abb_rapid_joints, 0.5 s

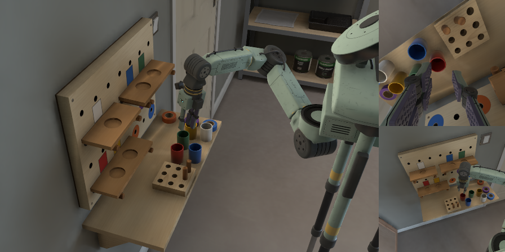R joints 56 110 -70 110 109 -97 -89, 680 27 219, 15 -1 -99, 53 84 7, 31. Torso joints 564. Base. Camera 311 1156 1100, 24 -76 -60, -95 -31 2
MoveAbsJ [56.0,110.3,-69.7,109.7,108.5,-97.0,-88.7], vmax, fine, tool0;
g_MoveTo 31.2;
Set_torso [563.7];
Set_base [0.0,0.0,0.0];

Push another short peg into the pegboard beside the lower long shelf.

MoveAbsJ [50.6,106.1,-81.1,114.3,108.1,-91.3,-70.2], vmax, fine, tool0;
